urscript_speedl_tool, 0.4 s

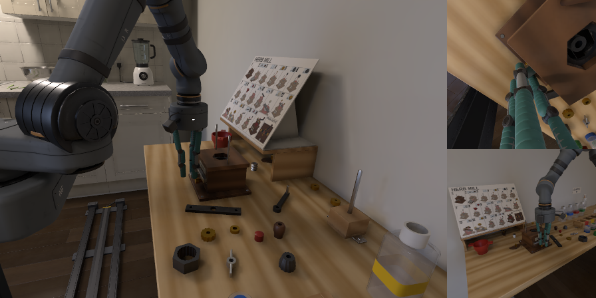R -85 326 660, 0 100 0, 95 0 31, 24. Base. Camera 381, 1 36 93, 100 -4 0

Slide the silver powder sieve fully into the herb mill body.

speedl(in_tool([-0.001, 0.001, 0.001, 0.00, 0.00, 0.00]), a=5)
rq_move(178)
set_base([0.000, 0.000, 0.000])
